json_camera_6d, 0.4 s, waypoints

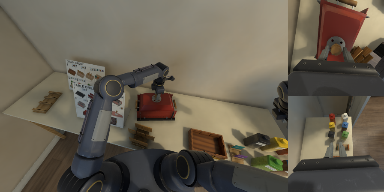R 587 111 414, 61 57 55, -15 76 -63, 17. L 94 -4 741, 0 63 77, 16 76 -62, 45. Base. Camera 789, 0 -63 -77
{"right": {"position": [0.587, 0.111, 0.414], "rotation": [0.779, -0.297, -0.552, -0.155, 0.762, -0.628], "gripper": 0.017}, "left": {"position": [0.094, -0.004, 0.741], "rotation": [0.987, -0.124, 0.105, 0.163, 0.765, -0.623], "gripper": 0.045}, "base": [0.000, 0.000, 0.000]}

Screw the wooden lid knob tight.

{"right": {"position": [0.587, 0.111, 0.414], "rotation": [0.779, -0.296, -0.553, -0.155, 0.763, -0.627], "gripper": 0.017}, "left": {"position": [0.095, -0.003, 0.742], "rotation": [0.987, -0.129, 0.099, 0.162, 0.763, -0.625], "gripper": 0.000}, "base": [0.000, 0.000, 0.000]}
